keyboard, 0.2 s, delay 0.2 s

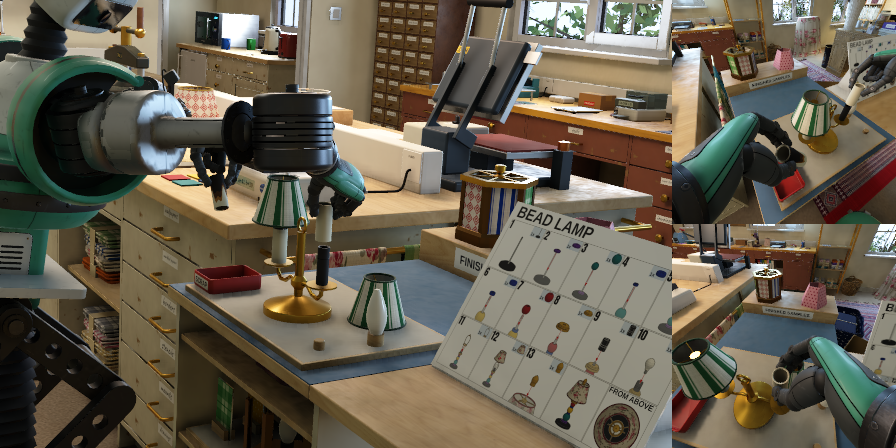R 5 351 1657, -25 82 51, 90 -1 45, 22, tips 14 27 125, 24 64 125, 6 65 126, -10 42 57, -22 41 52. L -202 350 1854, 21 82 -53, -93 0 -36, 22, tips 15 -29 125, 23 -65 126, 6 -66 125, -10 -42 57, -22 -41 52. Base. Camera 572, 1 22 98, 100 -6 0

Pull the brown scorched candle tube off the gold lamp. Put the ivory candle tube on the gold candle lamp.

R> d1 f4 k1 x15 L> x15
